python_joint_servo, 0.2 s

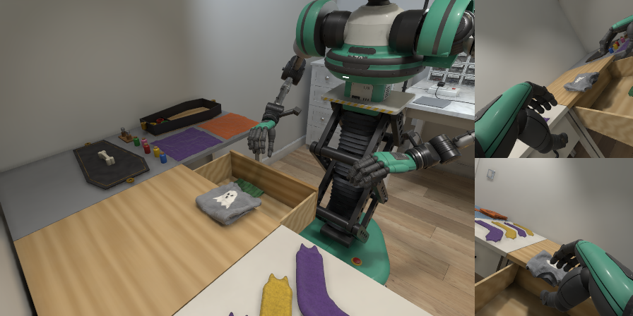R joints -33 36 -7 126 11 -7 29, 381 -159 859, 50 40 -76, 80 11 59, 50, tips 15 15 124, 21 80 125, 4 79 125, -13 80 121, -28 81 109. L joints 30 85 -80 127 86 23 -25, 353 169 869, 39 -43 -81, -67 48 -57, 52, tips 15 -13 124, 21 -80 125, 4 -80 125, -13 -80 122, -28 -83 109. Torso joints 304. Base. Camera 1038 396 1330, -59 -63 -50, -71 70 -5
right.servo_j([-0.578, 0.623, -0.118, 2.202, 0.195, -0.117, 0.498])
right.gripper.move(0.050)
right.move_thumb(0.015, 0.015, 0.124)
right.move_index(0.021, 0.080, 0.125)
right.move_middle(0.004, 0.079, 0.125)
right.move_ring(-0.013, 0.080, 0.121)
right.move_little(-0.028, 0.081, 0.109)
left.servo_j([0.527, 1.484, -1.398, 2.211, 1.495, 0.398, -0.443])
left.gripper.move(0.052)
left.move_thumb(0.015, -0.013, 0.124)
left.move_index(0.021, -0.080, 0.125)
left.move_middle(0.004, -0.080, 0.125)
left.move_ring(-0.013, -0.080, 0.122)
left.move_little(-0.028, -0.083, 0.109)
torso.move(0.304)
base.move(0.000, 0.000, 0.000)

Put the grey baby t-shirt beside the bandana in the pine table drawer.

right.servo_j([-0.638, 0.531, -0.017, 2.172, 0.226, -0.014, 0.426])
right.move_thumb(0.015, 0.014, 0.124)
left.servo_j([0.526, 1.481, -1.399, 2.208, 1.493, 0.399, -0.442])
left.move_thumb(0.015, -0.014, 0.124)
left.move_ring(-0.013, -0.081, 0.122)
left.move_little(-0.028, -0.082, 0.109)
torso.move(0.305)
